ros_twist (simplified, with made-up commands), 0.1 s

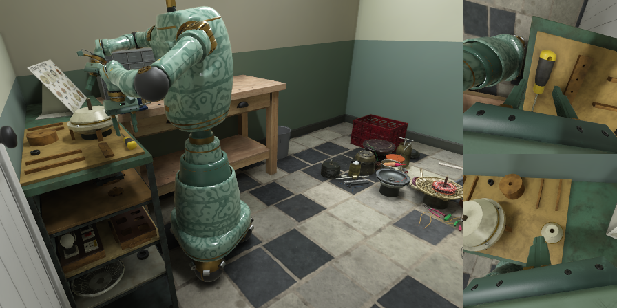R 431 -301 988, 52 24 -82, 42 -91 0, 0. L 356 147 889, -1 0 -100, 100 6 -1, 53. Base. Camera 487 1223 1237, -42 -80 -42, -87 49 -5

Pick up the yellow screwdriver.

right_twist: {linear: {x: 0.000, y: 0.000, z: 0.000}, angular: {x: 0.00, y: 0.00, z: 0.00}}
right_gripper: {position: 0.000}
left_twist: {linear: {x: 0.011, y: 0.002, z: -0.031}, angular: {x: 0.00, y: 0.00, z: 0.00}}
left_gripper: {position: 0.054}
cmd_vel: {linear: {x: 0.000, y: 0.000}, angular: {z: 0.00}}
